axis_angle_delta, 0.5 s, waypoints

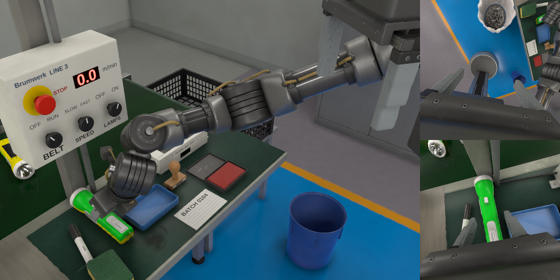R 710 -376 72, 35 -47 -81, -80 -59 0, 62. L 386 -26 528, 0 0 -100, 0 -100 0, 110. Camera 626 302 731, -19 -79 -59, -97 23 0

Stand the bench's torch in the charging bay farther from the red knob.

right position: 1.6 -1.8 -3.5; rotation: 0.46 0.37 0.81 0.1
left position: 0.0 0.0 0.0
